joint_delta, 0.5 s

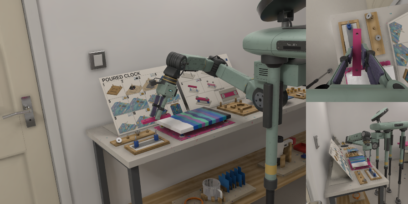R joints 5 105 -68 117 -83 81 36, 466 435 122, 10 43 -90, 98 -17 2, 23. Torso joints 581. Base. Camera -660 1100 539, 83 -48 -26, -52 -85 -9

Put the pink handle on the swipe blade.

R434452450443460434399492
